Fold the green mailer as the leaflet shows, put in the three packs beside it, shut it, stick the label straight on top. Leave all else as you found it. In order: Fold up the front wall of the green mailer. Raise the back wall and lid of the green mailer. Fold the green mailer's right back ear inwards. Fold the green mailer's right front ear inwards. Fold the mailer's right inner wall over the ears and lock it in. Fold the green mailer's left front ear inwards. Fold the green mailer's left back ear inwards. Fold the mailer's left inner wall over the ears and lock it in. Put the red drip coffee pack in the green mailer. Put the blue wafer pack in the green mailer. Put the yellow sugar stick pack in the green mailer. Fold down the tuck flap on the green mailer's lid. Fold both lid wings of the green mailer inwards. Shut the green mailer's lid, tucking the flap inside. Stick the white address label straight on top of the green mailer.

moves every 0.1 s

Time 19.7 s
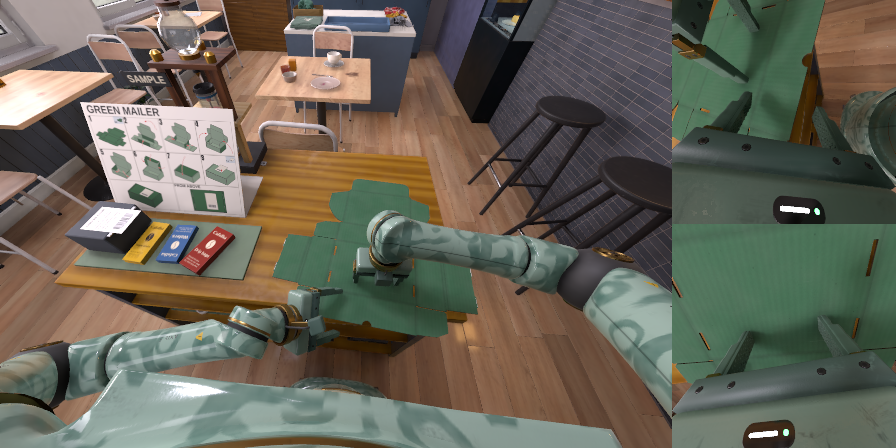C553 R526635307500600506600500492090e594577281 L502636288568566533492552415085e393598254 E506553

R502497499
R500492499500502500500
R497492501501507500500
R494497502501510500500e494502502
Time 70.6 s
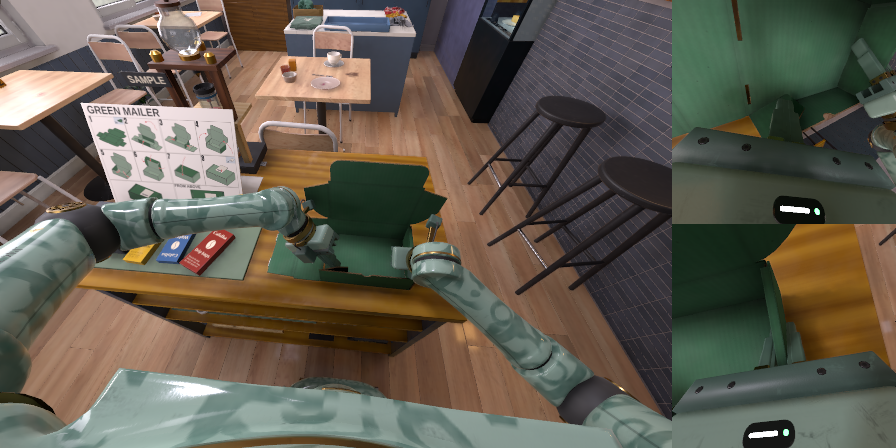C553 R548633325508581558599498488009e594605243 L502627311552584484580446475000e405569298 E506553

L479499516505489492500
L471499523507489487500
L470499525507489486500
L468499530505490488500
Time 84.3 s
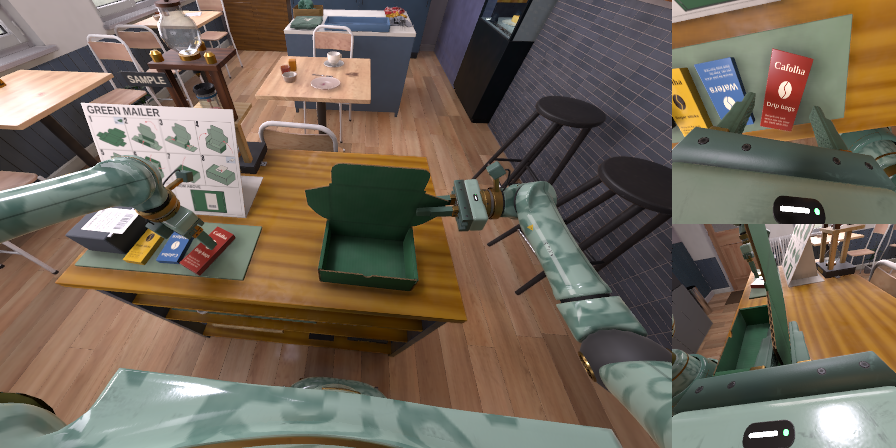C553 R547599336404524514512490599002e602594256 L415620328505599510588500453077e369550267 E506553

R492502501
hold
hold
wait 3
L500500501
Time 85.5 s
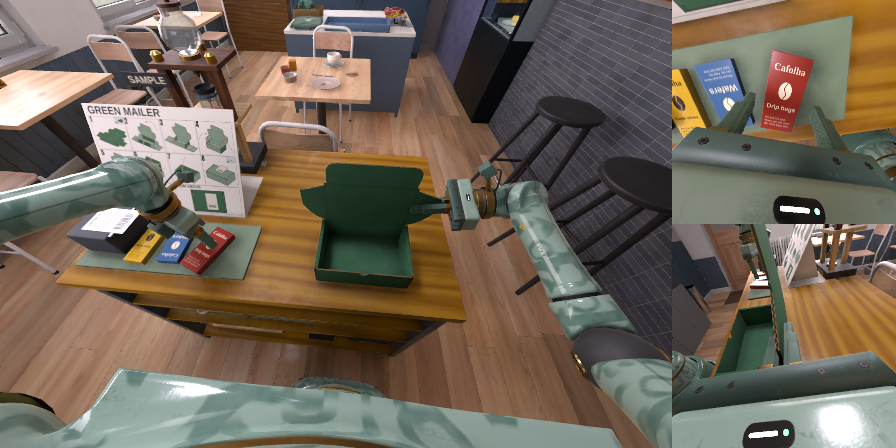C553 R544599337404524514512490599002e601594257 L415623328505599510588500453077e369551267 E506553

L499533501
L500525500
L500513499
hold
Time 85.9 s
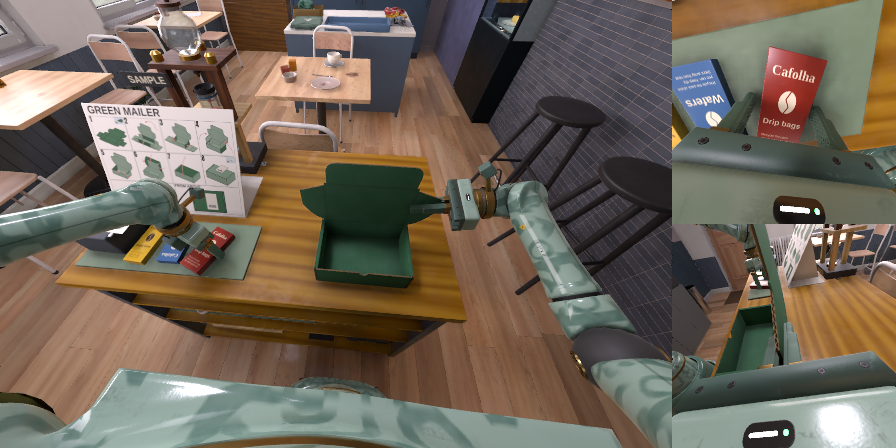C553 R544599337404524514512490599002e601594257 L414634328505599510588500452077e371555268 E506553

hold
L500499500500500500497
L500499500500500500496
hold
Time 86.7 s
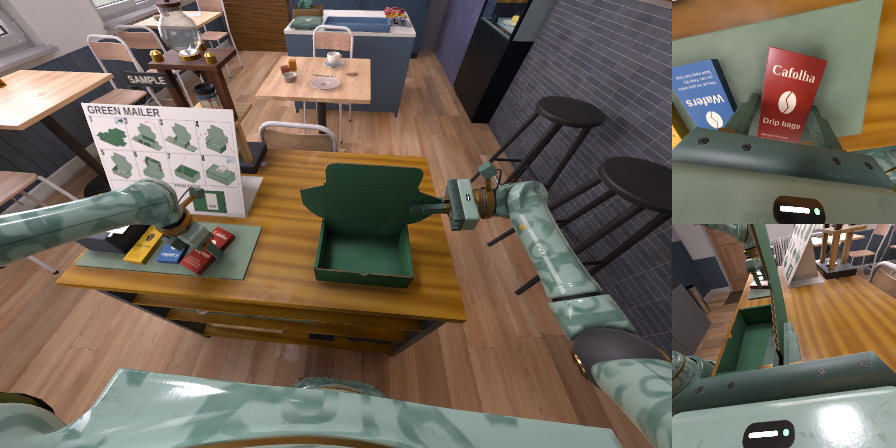C553 R544599337404524514512490599002e601594257 L414633329505599510588500452067e371555268 E506553

L500500500500500500497
hold
L500500500500500500497
hold
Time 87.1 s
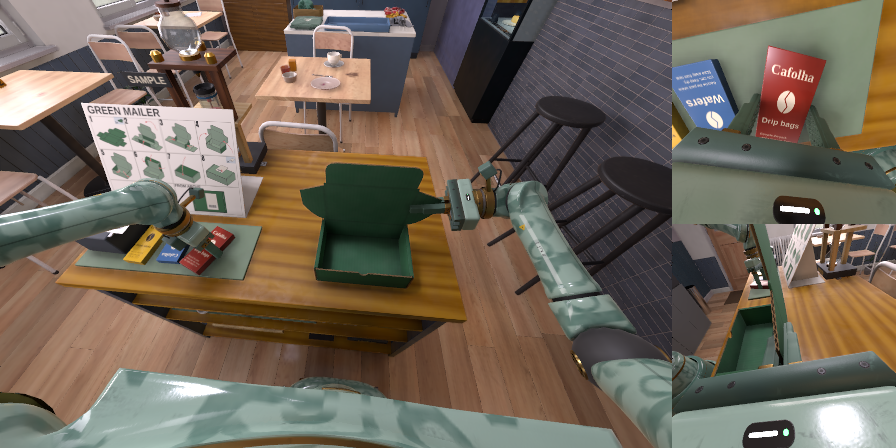C553 R544599337404524514512490599002e601594257 L414634329505599510588500452061e371555268 E506553

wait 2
L501499500500500500497
L501499500500500500496
L500499500500500500509
hold
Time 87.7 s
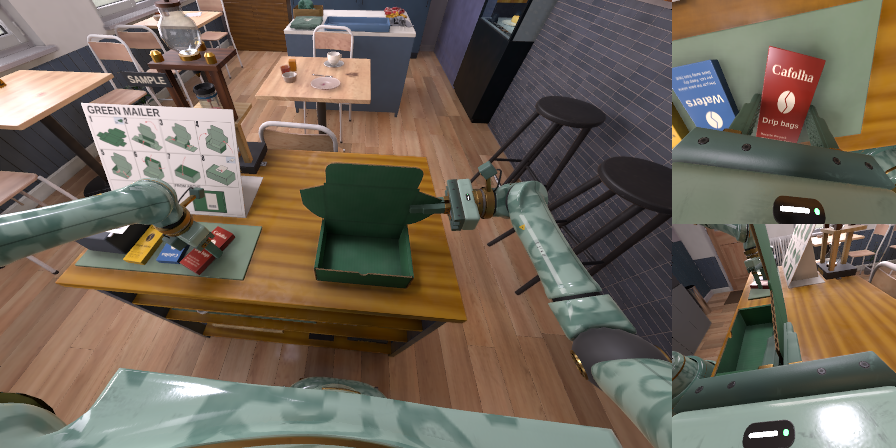C553 R544599337404524514512490599002e601594257 L414633329505599510588500452060e371555268 E506553

hold
hold
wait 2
L505483499500501500500
L512468499500503500500
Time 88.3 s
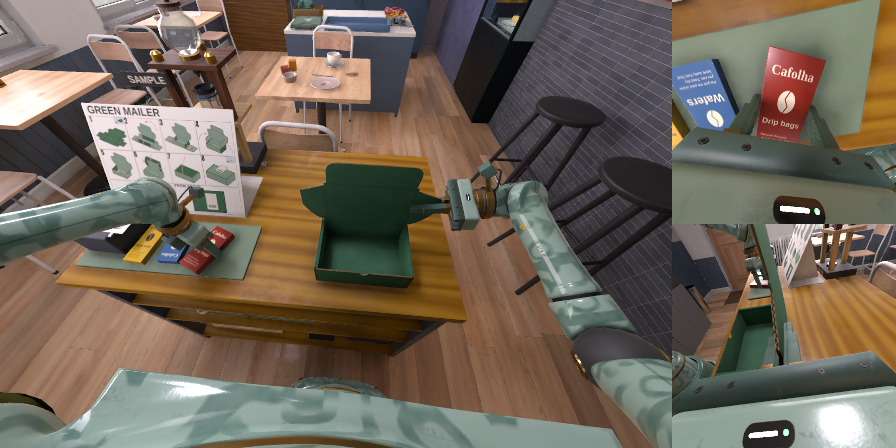C553 R544599337404524514512490599002e601594257 L415631328505599510588500452060e370554268 E506553

L523466498500508500500
L535473497500512500500
L544479496500514500500
L549482496499516500500
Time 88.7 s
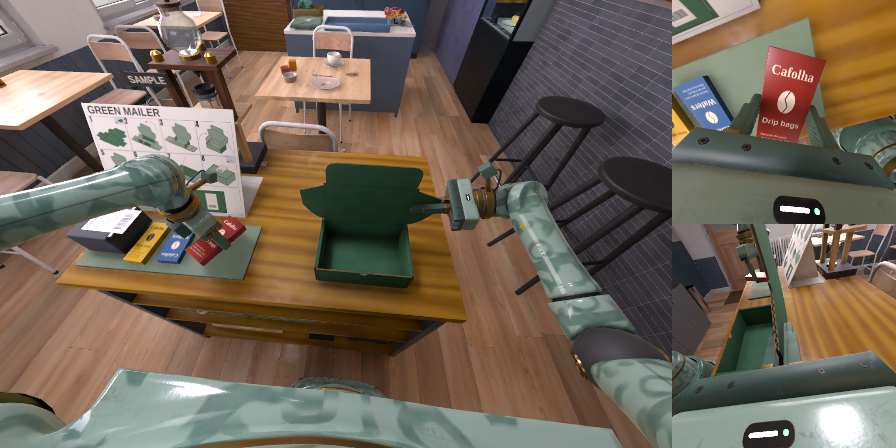C553 R544599337404524514512490599002e601594257 L429619327506599509579501439060e373554273 E506553

L552484495499517500500e520504530
L553487494500517500500
L553491493500517499500
L553494492499518499500
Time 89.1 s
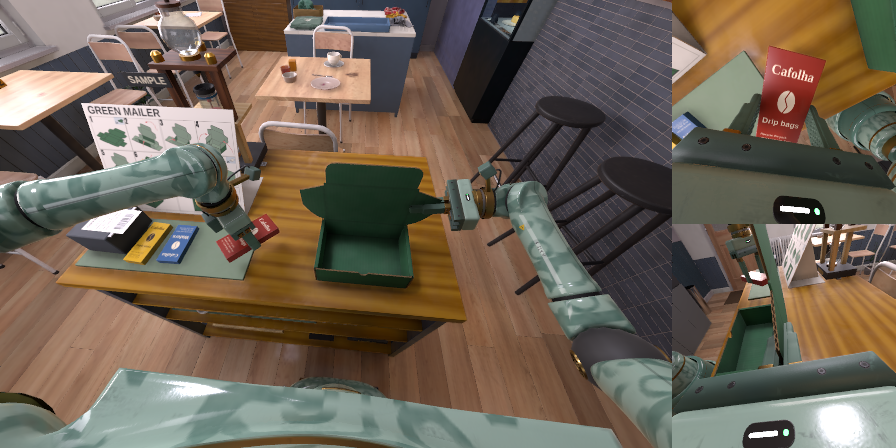C553 R544599337404524514512490599002e601594257 L451613324508599507561500421060e383556287 E506553

L553495492500518499500
L553496492500518500500
L553497492500518500500
L553498493500518499500
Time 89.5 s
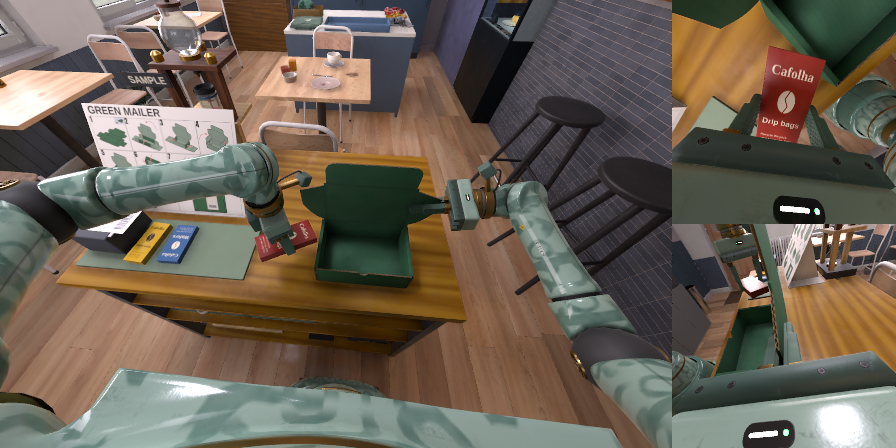C553 R544599337404524514512490599002e601594257 L475612321510599504537500407060e400559299 E506553

L553500495500517499500
L553502498500517499500
L553504501500518500500
L552505503500517500500
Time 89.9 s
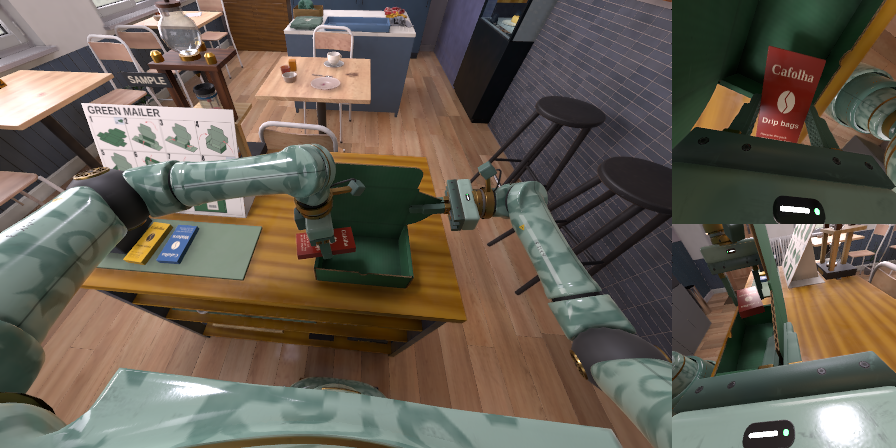C553 R544599337404524514512490599002e601594257 L498613319511599500511499401060e421562308 E506553

L547505504500515499500
L541505503500513499500e540510502
L528504502501510499500
L516502502501506499500
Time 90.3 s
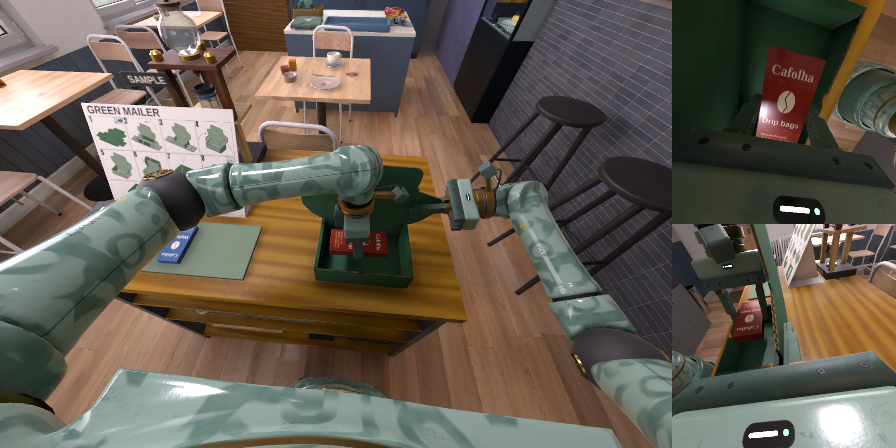C553 R544599337404524514512490599002e601594257 L515615320511599498490499400060e438564309 E506553

L506500502
hold
L500500500
hold
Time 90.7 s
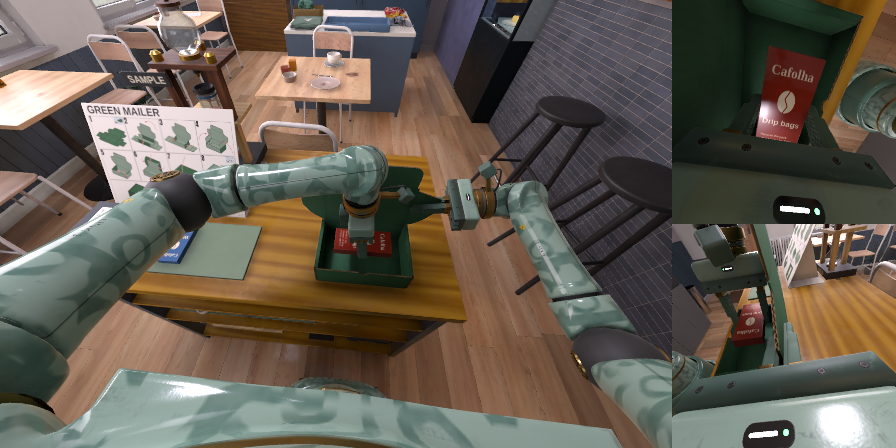C553 R544599337404524514512490599002e601594257 L517615320511599498489499401060e440565309 E506553

L500503500
L500516501
L500531502
L500536502
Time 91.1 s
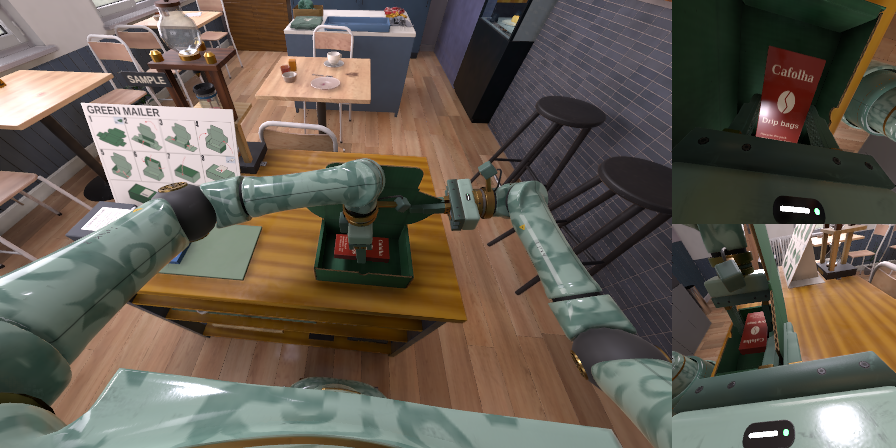C553 R544599337404524514512490599002e601594257 L517622321511599498489499401060e440569307 E506553

L499534502
L499528501
L499521501500500500513
L500512500
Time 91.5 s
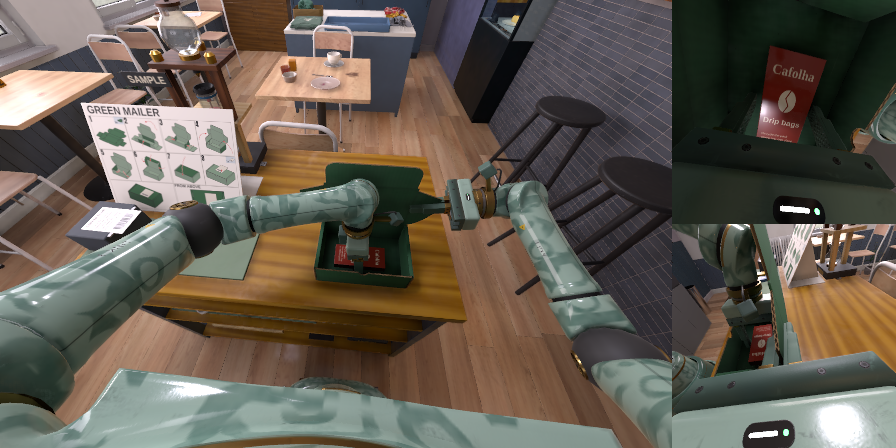C553 R544599337404524514512490599002e601594257 L517635322511599497489499401073e441576304 E506553

hold
hold
hold
hold
L500478498
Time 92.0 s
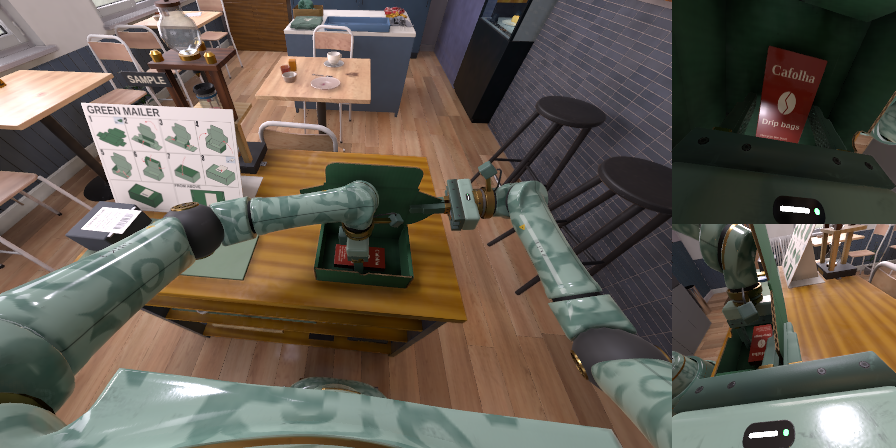C553 R544599337404524514512490599002e601594257 L517635321511599497489499401073e441576304 E506553

L498457496
L490453495500497500500
L480462495500493500500
L467473497500488500500
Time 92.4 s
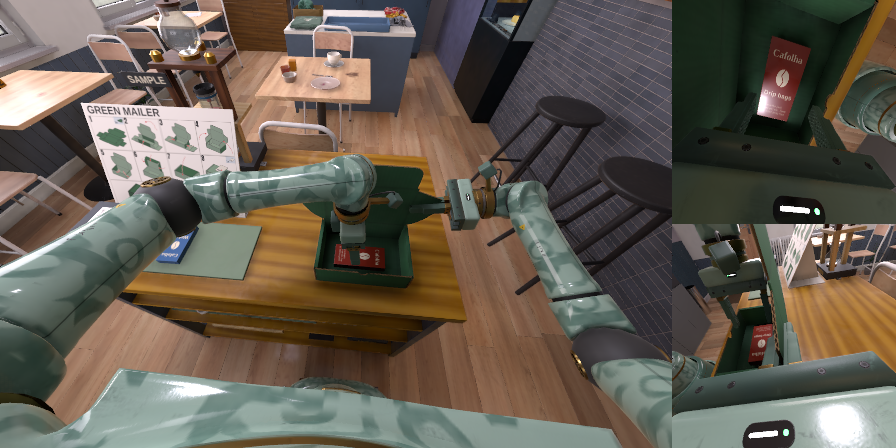C553 R544599337404524514512490599002e601594257 L511617320512599499496500400073e435567308 E506553

L455482497499484501497
L450486497499482501500
L448488498500481501500e451490489
L448492500500481500500
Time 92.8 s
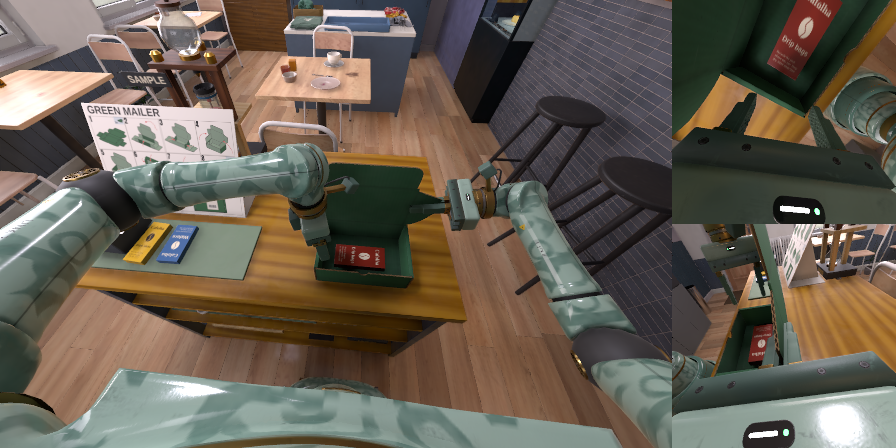C553 R544599337404524514512490599002e601594257 L490611319511599503523500403073e415561306 E506553

L448496502499482500500
L449500505499482501500
L450503507500481501500
L450505507500481501500
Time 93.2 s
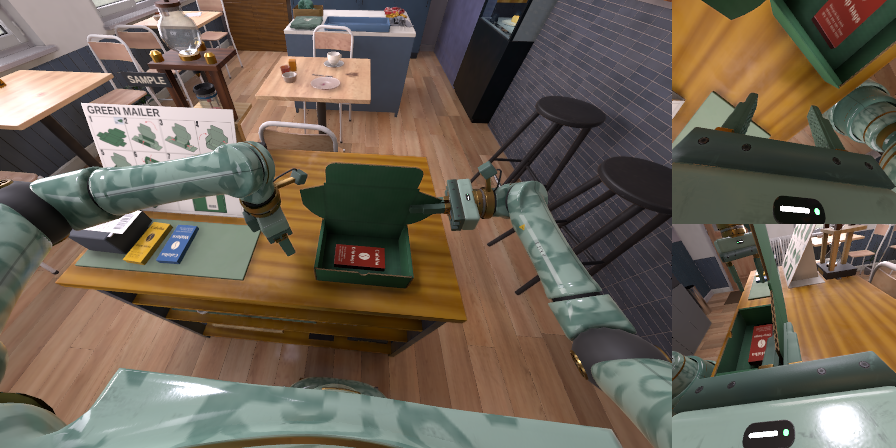C553 R544599337404524514512490599002e601594257 L468612322510599506549500413070e396558297 E506553

L449506507500482500500
L449506507500482500500
L449505508500482501500
L449505508500482501500
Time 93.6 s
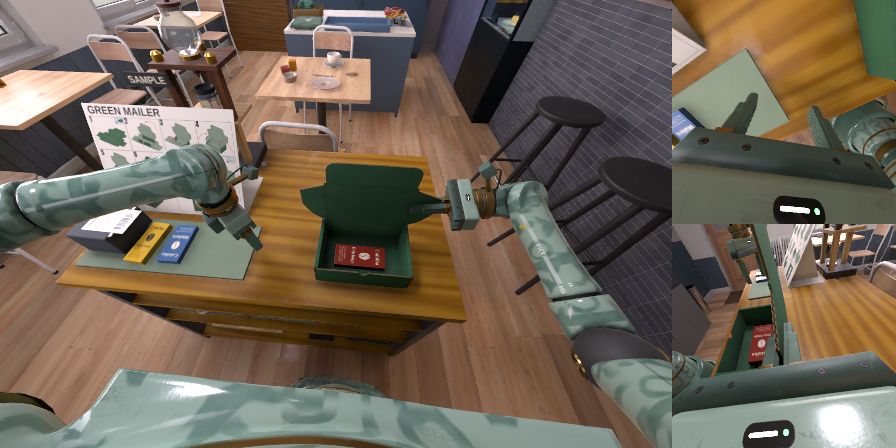C553 R544599337404524514512490599002e601594257 L449614325508599508568500427070e381555285 E506553

L449505508500481500500
L450505507500481500500
L450505508500482501500
L450505508500482501500
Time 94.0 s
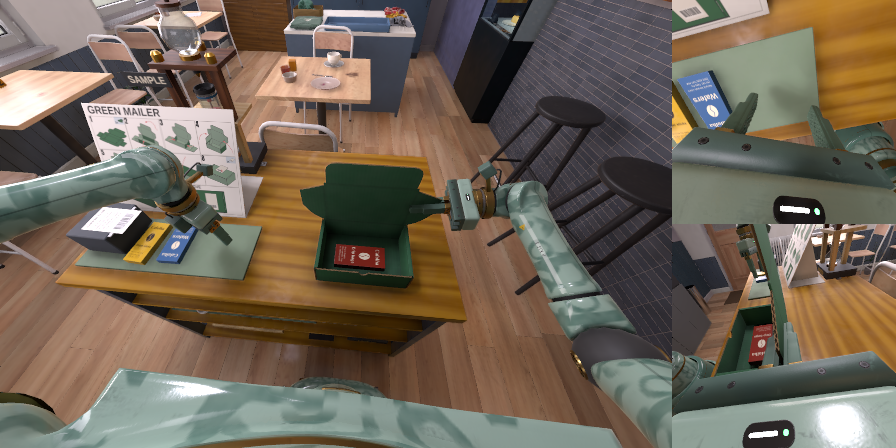C553 R544599337404524514512490599002e601594257 L424617329505599510587500451070e372551273 E506553

L450505507500482501500
L449505507500482500500
L450505507501482500500
L454505507501483501500
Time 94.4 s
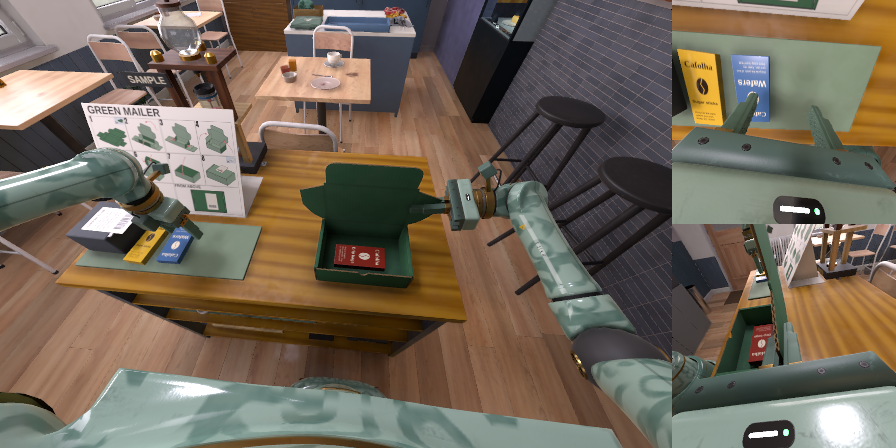C553 R544599337404524514512490599002e601594257 L402619332502599511597500477070e368548265 E506553

L460504506500485501500
L473502504500490500500
L485501502500495500500
L494500501500498501500
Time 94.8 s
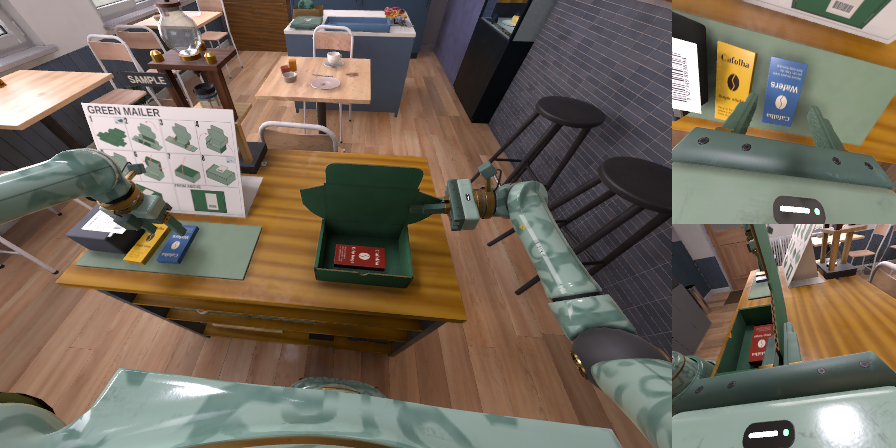C553 R544599337404524514512490599002e601594257 L391620334501599511599500490070e367547263 E506553

L499500500
hold
hold
L501516500500500500503
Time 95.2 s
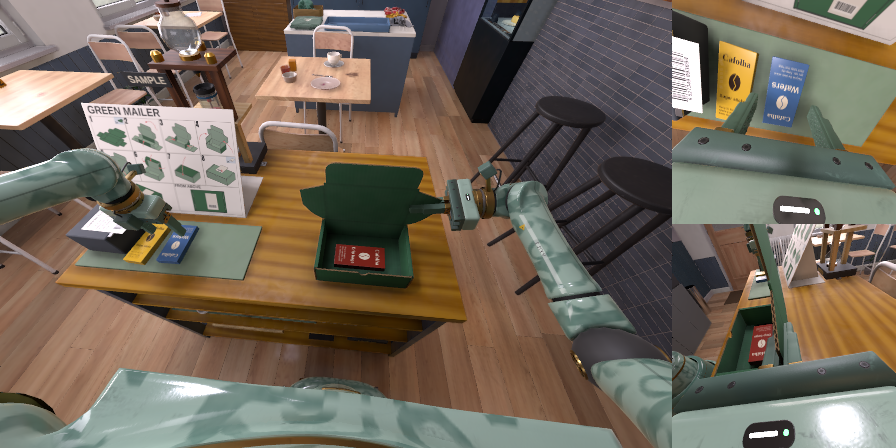C553 R544599337404524514512490599002e601594257 L391620334500599511600501490070e367547263 E506553

L501532500
L500533500
L500524499
L500513499501499500500
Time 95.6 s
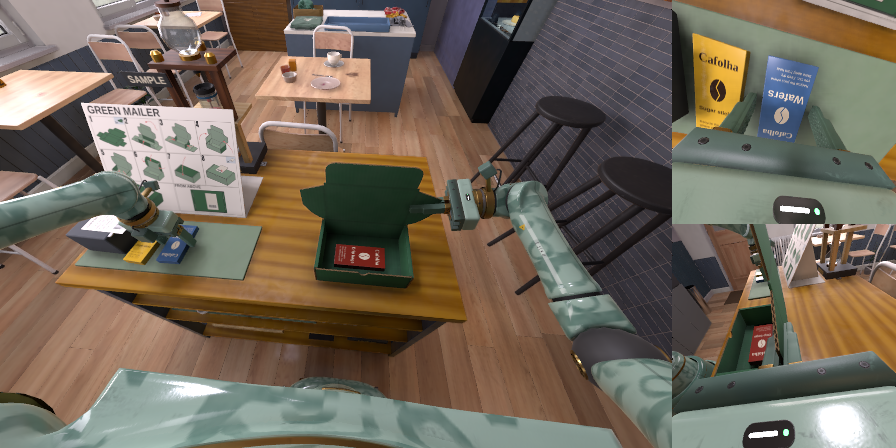C553 R544599337404524514512490599002e601594257 L392633334500599511600501490073e368552265 E506553

hold
hold
hold
L500499500500500500497
L500499500500500500496
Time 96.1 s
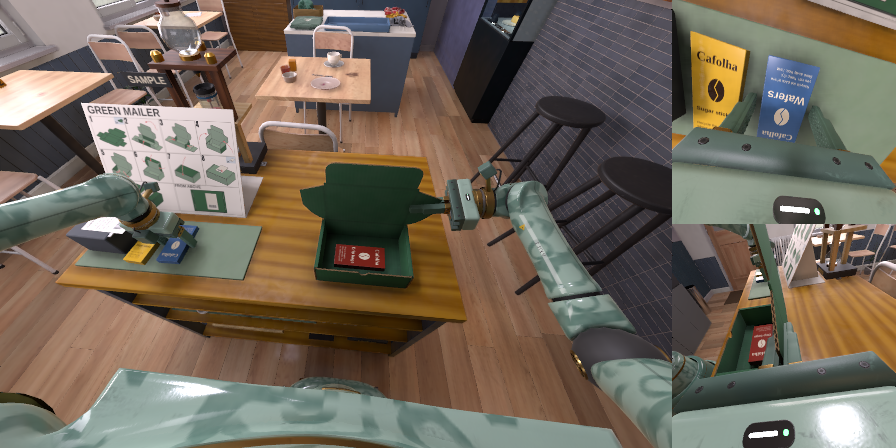C553 R544599337404524514512490599002e601594257 L392634334500599511600501491070e368552265 E506553

hold
L500499500500500500497
hold
L500500500500500500497
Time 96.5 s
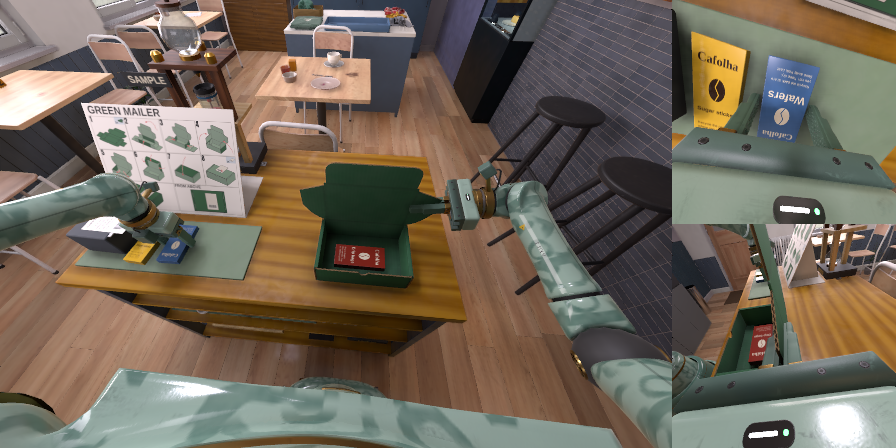C553 R544599337404524514512490599002e601594257 L392633334500599511600501491066e368552265 E506553

hold
L501500500500500500497
hold
L500499500500500500497
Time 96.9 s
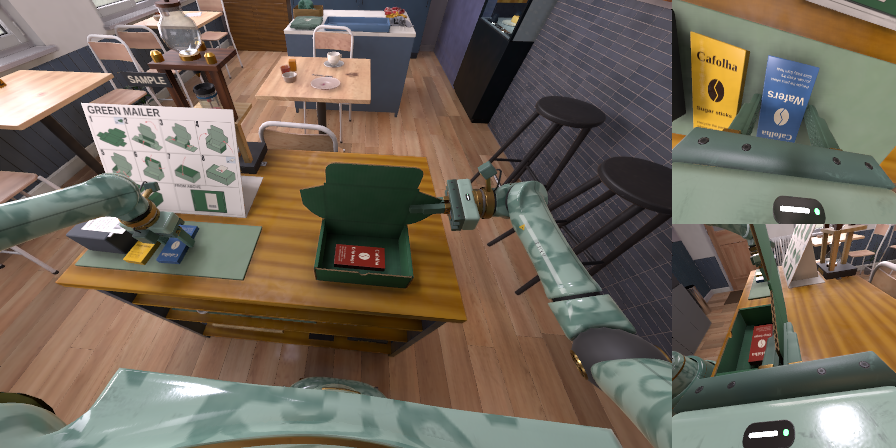C553 R544599337404524514512490599002e601594257 L392634334500599511600501491060e368552265 E506553

hold
L500500500500500500497
hold
hold
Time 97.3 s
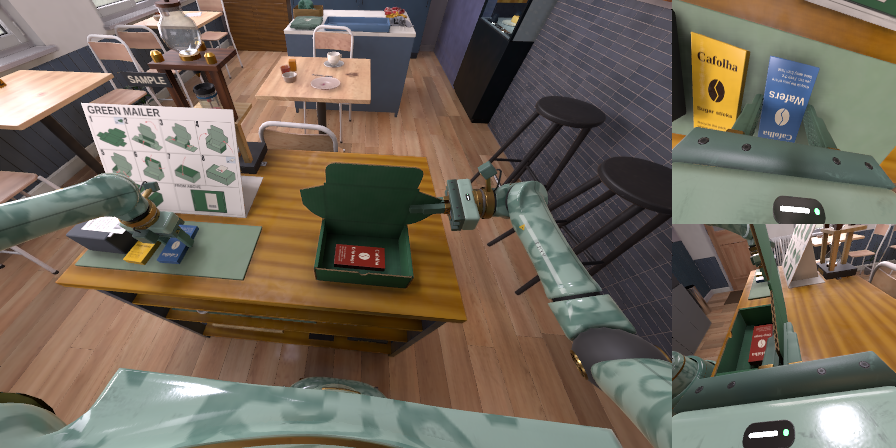C553 R544599337404524514512490599002e601594257 L392633334500599511600501491056e368552265 E506553

L500499500
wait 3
L505483499500502500500
L512468499500504500500
L524467497500509500500
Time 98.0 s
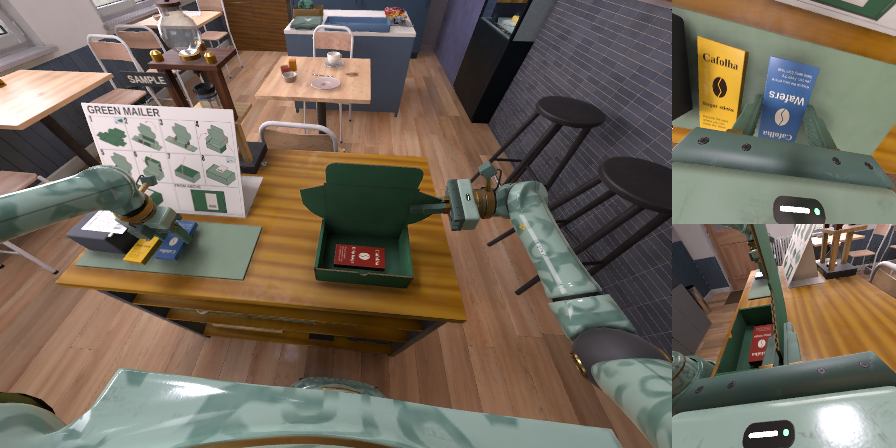C553 R544599337404524514512490599002e601594257 L394627334501599512599501488056e368550264 E506553

L536475496499513500500
L546481495499516500500
L551485495500518500500
L553486494500519500500
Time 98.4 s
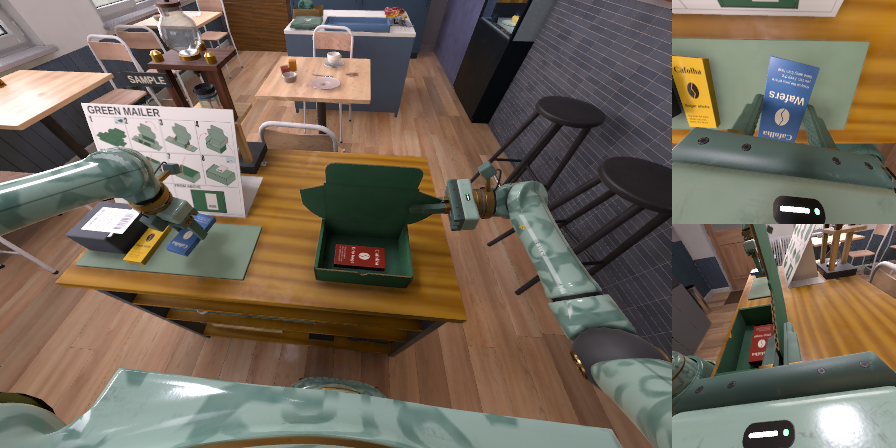C553 R544599337404524514512490599002e601594257 L412618332503599511594501466056e369550268 E506553

L553487493499519500500e512504523
L553489493499520499500
L553492493500520499500
L553495492500519499500
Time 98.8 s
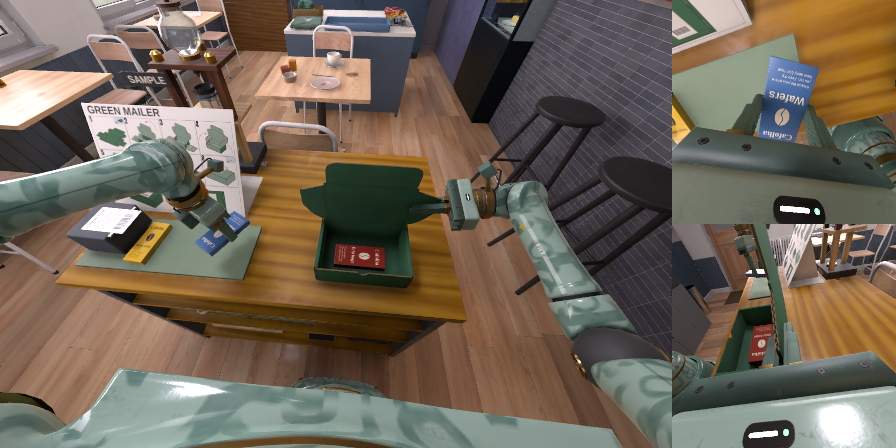C553 R544599337404524514512490599002e601594257 L435613328506599509580500440056e375553278 E506553

L552496491500519500500
L552497491499519500500
L552498491499519500500
L552498491500519499500
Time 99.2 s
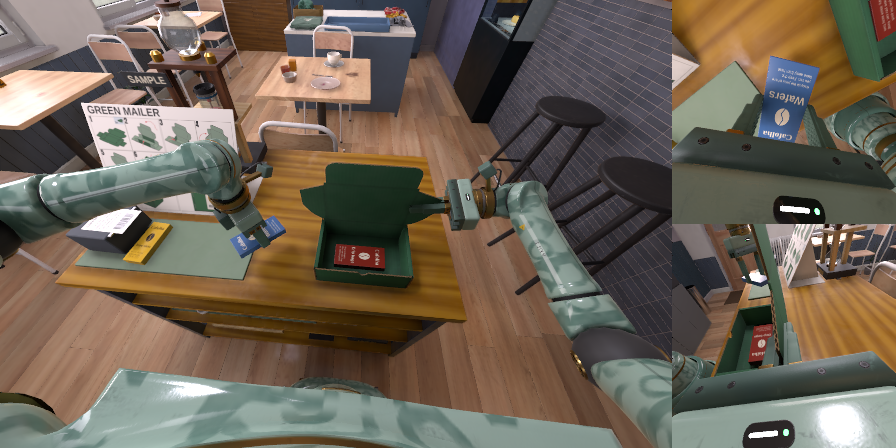C553 R544599337404524514512490599002e601594257 L455612325508599507562500422056e387557291 E506553

L552498491500519499500
L552498492500519500500
L553500494500519500500
L553502496500519499500
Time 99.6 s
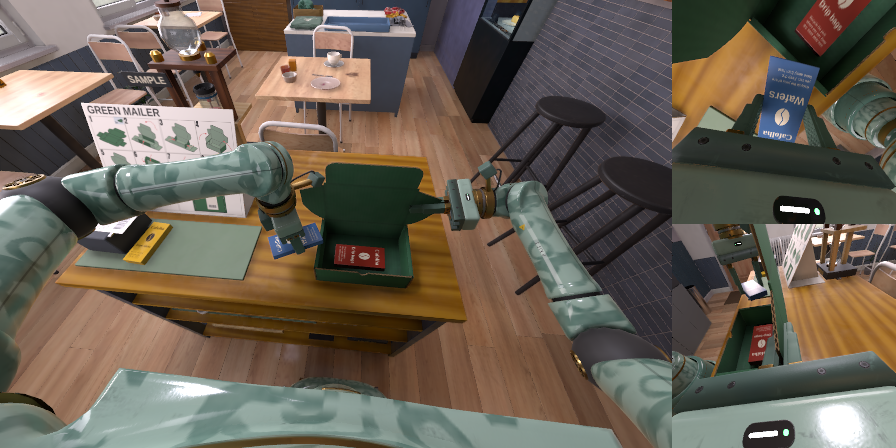C553 R544599337404524514512490599002e601594257 L478611321510599504537500407056e405560302 E506553

L552503499500519499500
L552504501500519500500
L552505501500518500500
L548505501500517499500
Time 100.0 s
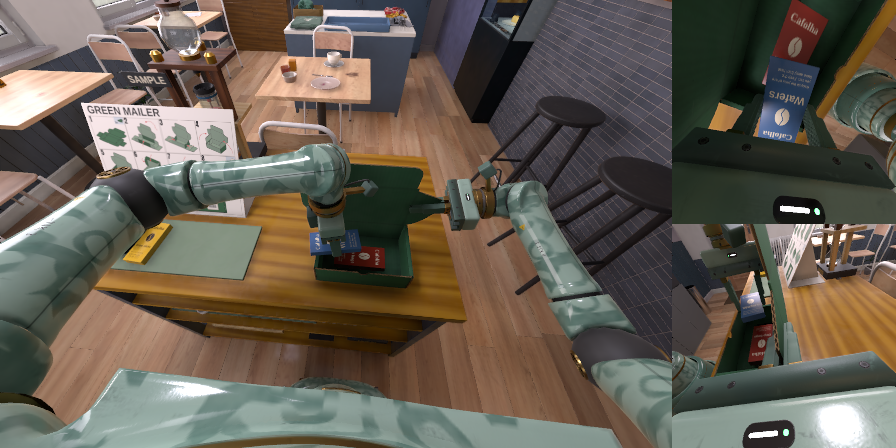C553 R544599337404524514512490599002e601594257 L503613320510599500506499400056e426562309 E506553

L541504501500515499500e540510501
L528503501500510499500e528508499
L516502501500505499500
L506500501500502499500
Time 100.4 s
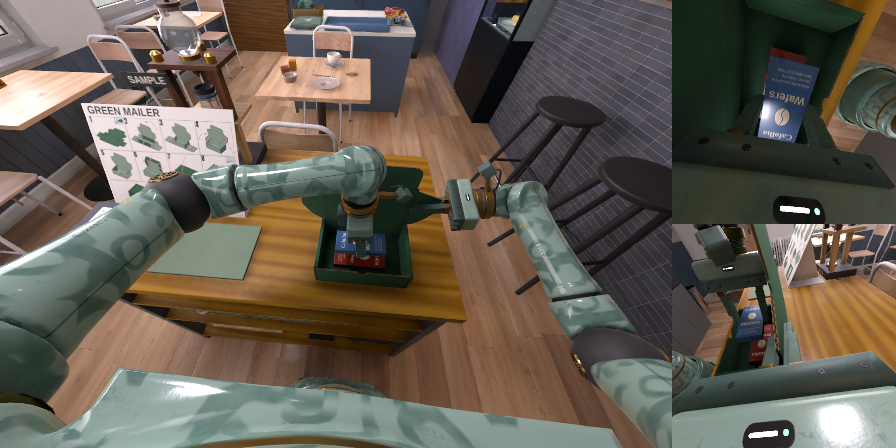C553 R544599337404524514512490599002e601594257 L516615321511599497489499401056e439565309 E506553

L501500500
hold
L500500500
L500502501
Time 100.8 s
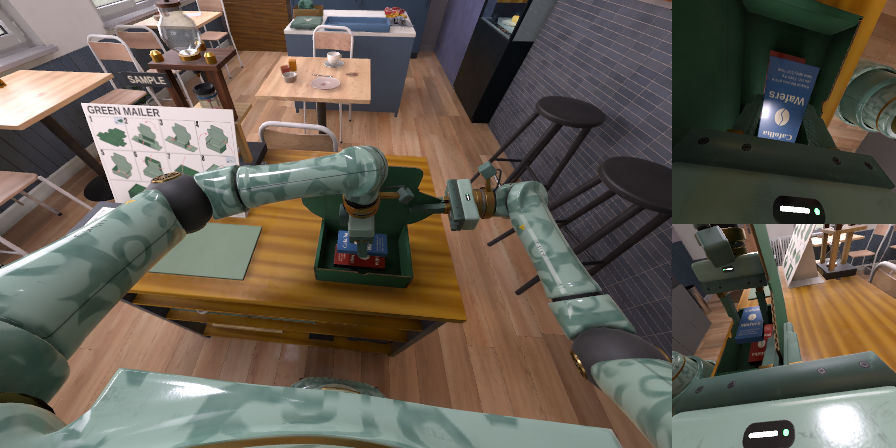C553 R544599337404524514512490599002e601594257 L517615321511599498489499401056e440565309 E506553

L500513502
L500524502
L500527502
L500524502
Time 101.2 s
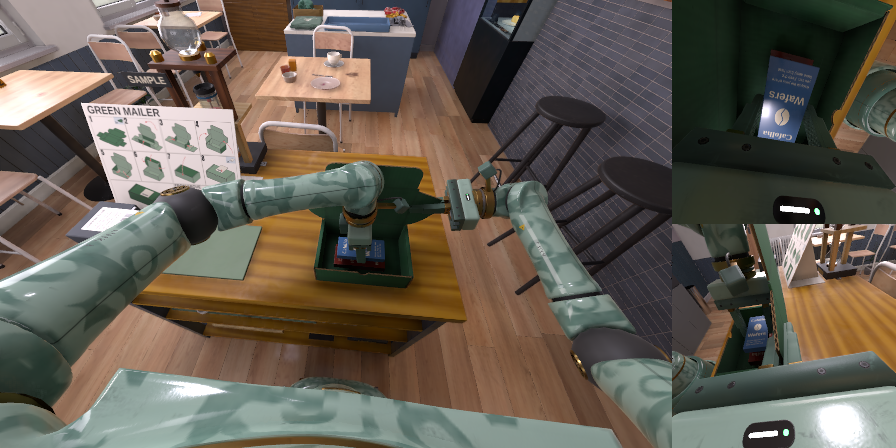C553 R544599337404524514512490599002e601594257 L517623321511599497489499401056e440570307 E506553

L500520501
L499516500501500500513
L499509500
L500503500
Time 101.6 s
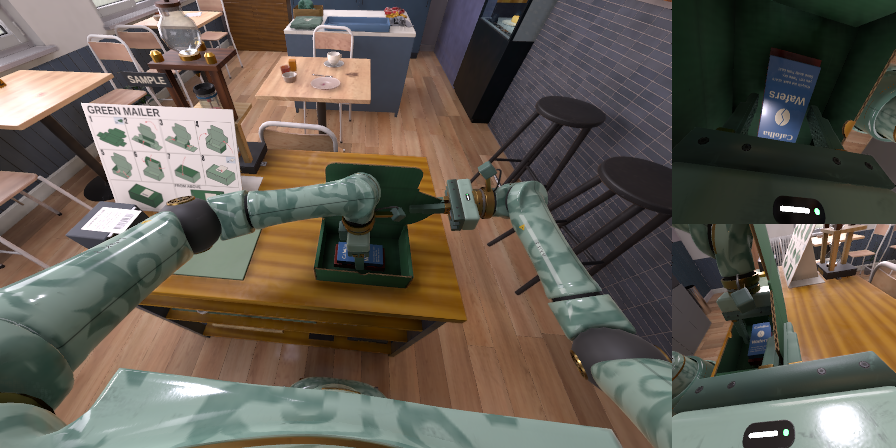C553 R544599337404524514512490599002e601594257 L517630322511599498489499401069e441574305 E506553

hold
hold
hold
L497478497
L492459493500498499500
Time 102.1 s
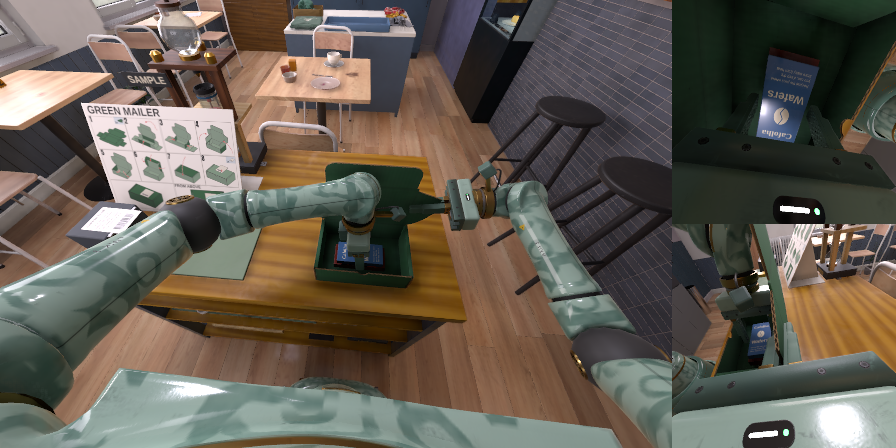C553 R544599337404524514512490599002e601594257 L517627321511599498489499401069e440572306 E506553

L479462492502494498500
L465474493503490497497
L454482493504487496500
L449485493504485496497e443496487
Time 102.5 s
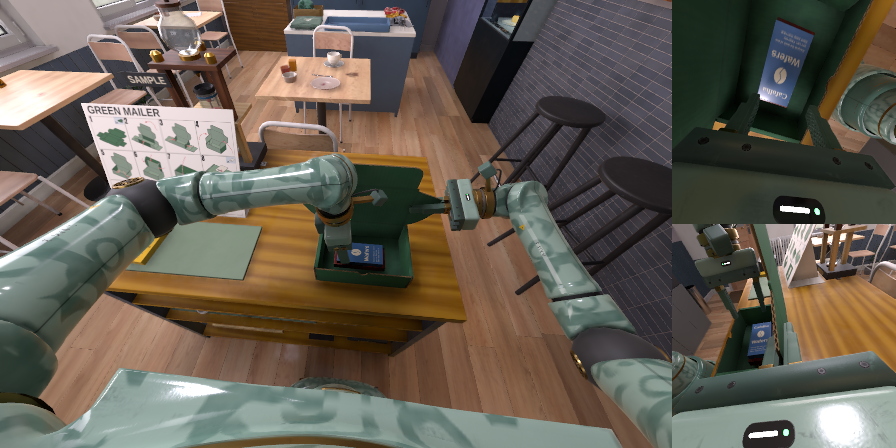C553 R544599337404524514512490599002e601594257 L503615318516599505502505400066e423566307 E506553

L448487493504484496500
L448490494504484495500
L447494497504484495500
L445499499504484496500
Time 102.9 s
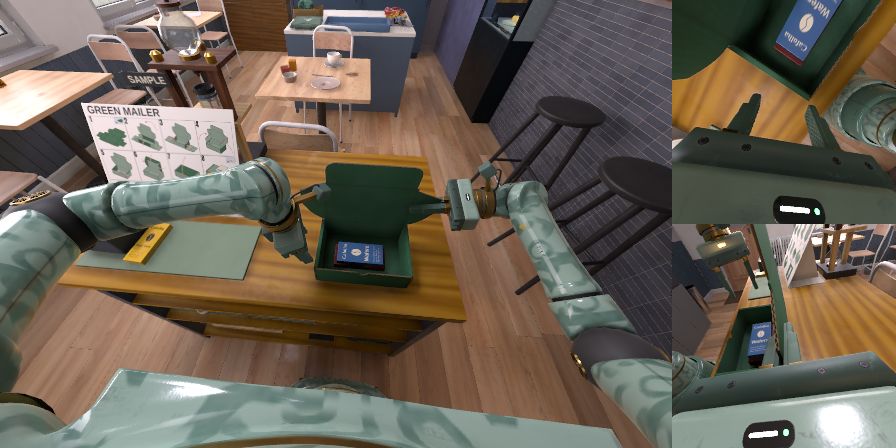C553 R544599337404524514512490599002e601594257 L480610316521597516527510404062e398564296 E506553

L445501501505484496500
L446503502505484495500
L445504502505484495500
L445505502505484495500
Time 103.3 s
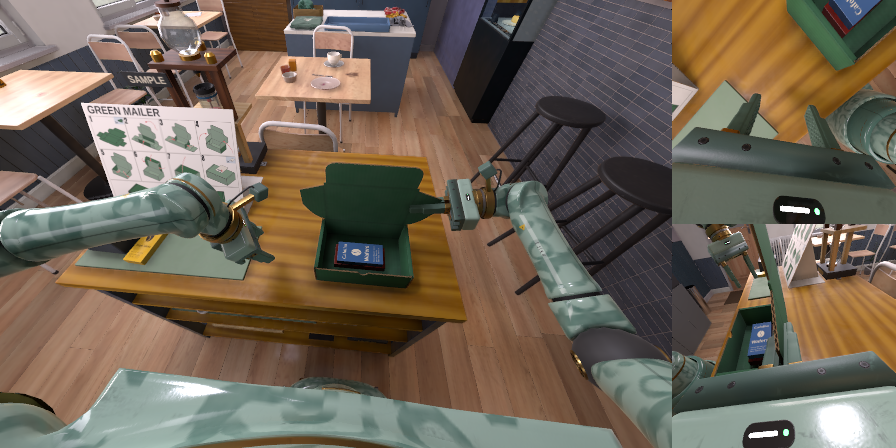C553 R544599337404524514512490599002e601594257 L460611317523594527547513413062e376559277 E506553

L445504503505484495500
L446504503505484495500
L445504503505484495500
L445504502505484496500
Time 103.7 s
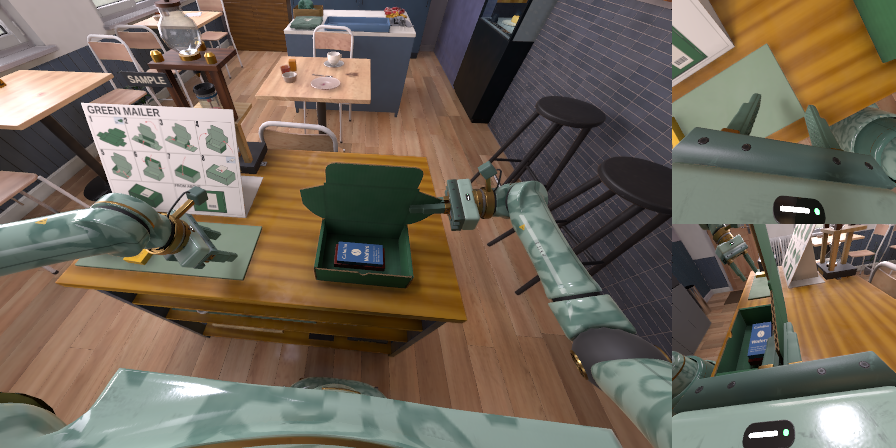C553 R544599337404524514512490599002e601594257 L433613319521589540570515430062e364546256 E506553

L445504502505484495500
L445504502505484495500
L445504502505484495500
L445504502505484495500
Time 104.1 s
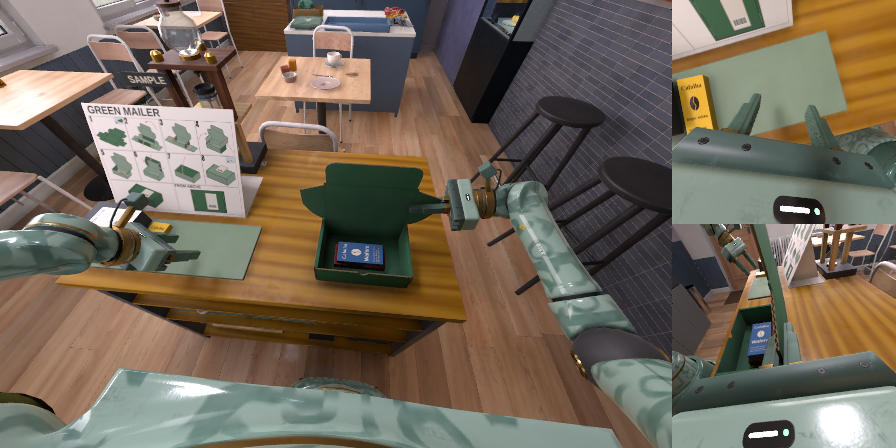C553 R544599337404524514512490599002e601594257 L409615320517584551586514450062e362532242 E506553

L445503503505483495500
L445503502505484495500
L450503502505485496500
L456503501504487496500e500501489
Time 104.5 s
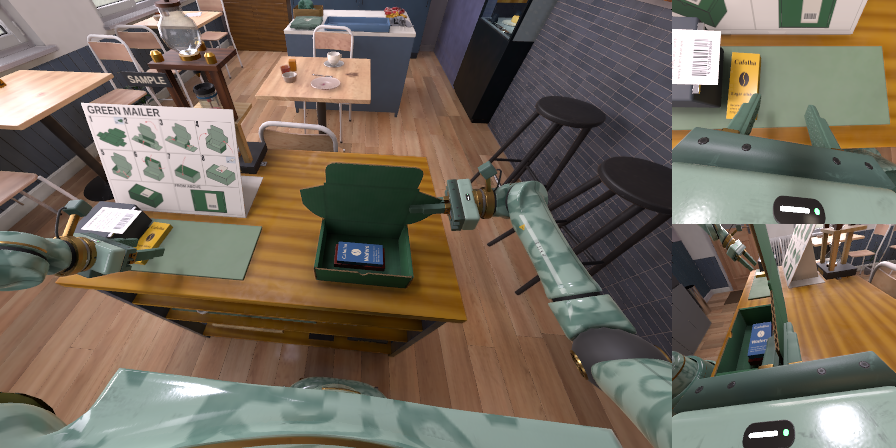C553 R544599337404524514512490599002e601594257 L387617321510580560595510470062e362526236 E506553

L470502501503491497500
L482501501502495499500
hold
hold
